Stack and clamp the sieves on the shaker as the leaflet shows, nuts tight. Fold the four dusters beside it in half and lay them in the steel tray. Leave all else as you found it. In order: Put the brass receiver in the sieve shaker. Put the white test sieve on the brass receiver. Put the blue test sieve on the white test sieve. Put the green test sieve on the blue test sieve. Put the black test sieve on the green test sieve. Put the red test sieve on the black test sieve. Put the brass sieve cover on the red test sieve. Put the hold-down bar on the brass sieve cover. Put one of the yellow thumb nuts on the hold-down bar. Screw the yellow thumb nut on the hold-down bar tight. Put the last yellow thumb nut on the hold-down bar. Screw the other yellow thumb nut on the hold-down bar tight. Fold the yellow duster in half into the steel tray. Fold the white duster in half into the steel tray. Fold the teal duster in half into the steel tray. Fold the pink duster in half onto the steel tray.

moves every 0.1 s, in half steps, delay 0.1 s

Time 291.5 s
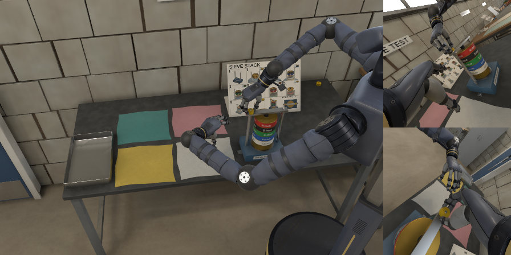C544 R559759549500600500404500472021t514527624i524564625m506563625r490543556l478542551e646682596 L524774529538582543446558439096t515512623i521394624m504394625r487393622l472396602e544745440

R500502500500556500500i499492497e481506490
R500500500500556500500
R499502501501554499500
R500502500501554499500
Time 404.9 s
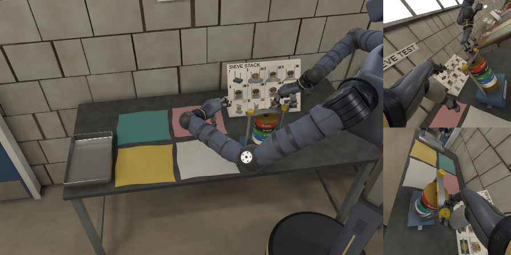C544 R598758554499600500410500543021t515526624i524561626m506562625r490543556l478542551e679700600 L524748529538582543446558439096t515512623i521394624m504394625r487393622l472396602e543718439

R503500500499534499500
R501500499501526499500
R501500499501516499500
hold
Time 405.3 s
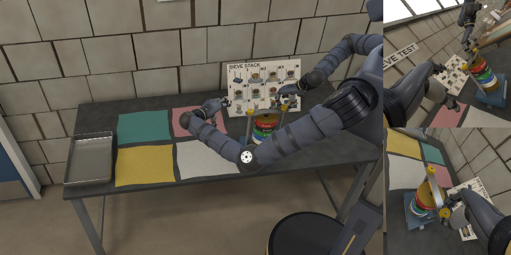C544 R598758554499600500420500560021t515526624i524561626m506562625r490543556l478542551e675704597 L524748529538582543446558439096t515512623i521394624m504394625r487393622l472396602e543718439

hold
Rt502513497i499493498m500493498
Rt500503500i500498500m500498500
Rt500499500i500501500m500501500
Rt500498500i500502500m500502500
Rt500497499i500504499m500503499
Rt500495500i500507500m500507500r500500501l500500501
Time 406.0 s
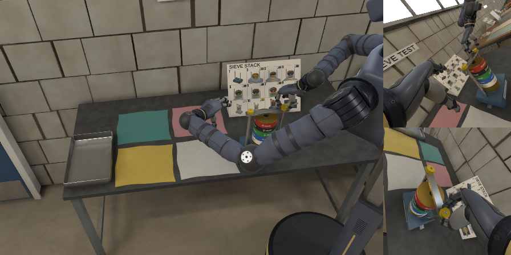C544 R598758554500600500420500560026t514523624i524563626m506565625r490543556l478542551e675704597 L524748529538582543446558439096t515512623i521394624m504394625r487393622l472396602e543718440

Rt500490500i499515500m500515500r500498504l501499504
Rt501494500i499512500m500512500r500499504l500499503
Rm500507500r500498507l501498505
Rm500501500l500500503
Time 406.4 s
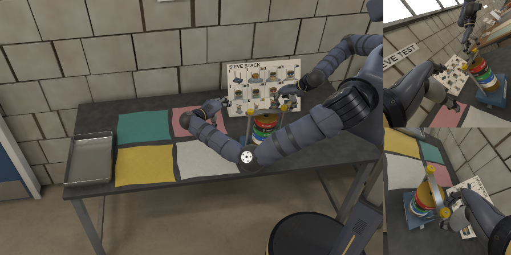C544 R598758554500600500420500560047t515516624i524577625m506578625r490541560l478540554e675704597 L524748529538582543446558439096t515512623i521394624m504394625r487393622l472396602e543718440

Rr500500504l500500503
R504500499r500500502l500500502
R506500497500496500500r500500502
R506500497500486500500t500501500
